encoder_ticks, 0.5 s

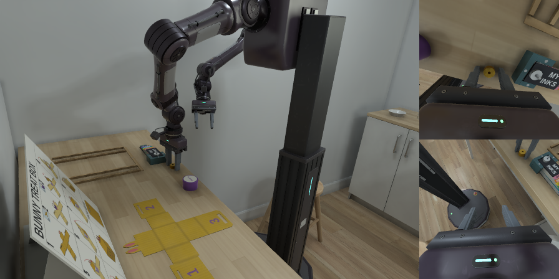R joints 72 7 -117 71 -45 31 -162, 337 85 905, -51 42 -75, 63 78 1, 59. L joints -8 76 -45 110 -41 -29 9, 234 357 835, 0 0 -100, 100 -4 0, 42. Torso joints 894. Base. Camera -582 1044 1379, 63 -68 -38, -72 -69 5
2863,2128,719,2860,1539,2405,200,59,1952,2915,1534,3297,1582,1715,2149,42,894,0,0,2048

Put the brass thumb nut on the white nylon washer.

2862,2128,719,2860,1539,2405,200,59,1953,2920,1537,3302,1577,1717,2157,13,894,0,0,2048
